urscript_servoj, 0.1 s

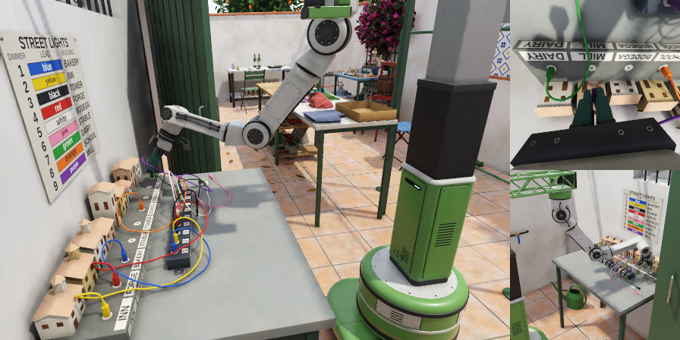R joints 28 31 -5 75 21 -76 -37, 932 -267 119, 56 10 -82, -23 97 -4, 11. Torso joints 592. Base. Camera 681 929 562, -12 -92 -38, -99 15 -3
servoj([0.4958, 0.5329, -0.0943, 1.3104, 0.3746, -1.3333, -0.6441])
rq_move(226)
set_torso([0.592])
set_base([0.000, 0.000, 0.0000])

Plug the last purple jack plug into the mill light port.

servoj([0.4878, 0.5353, -0.0818, 1.2235, 0.3814, -1.2406, -0.6187])
rq_move(255)
set_base([0.000, 0.000, 0.0001])
